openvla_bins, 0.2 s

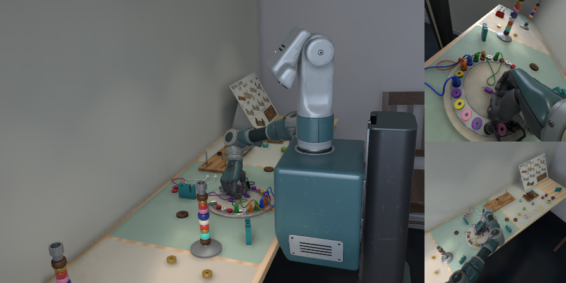R 110 205 1562, 31 94 15, -50 30 -82, 10, tips 18 29 106, 18 64 108, 7 44 74, -10 41 66, -21 39 59. Base. Camera 699, -6 -95 -32

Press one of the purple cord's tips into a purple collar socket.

128 127 128 128 128 128 9 128 133 127 128 124 128 128 128 128 128 128 128 128 128 128 128 128 128
